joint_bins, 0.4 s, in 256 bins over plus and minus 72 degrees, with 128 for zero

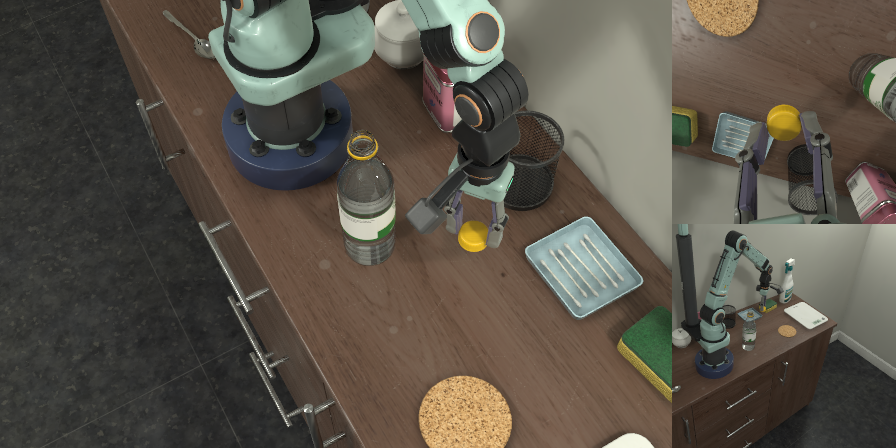R joints -11 20 1 118 0 41 -114, 326 68 969, 1 0 -100, -82 -58 0, 30. Camera 691 -229 1714, -50 20 -84, 47 88 -7

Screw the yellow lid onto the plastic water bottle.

129 96 124 141 128 146 81 0
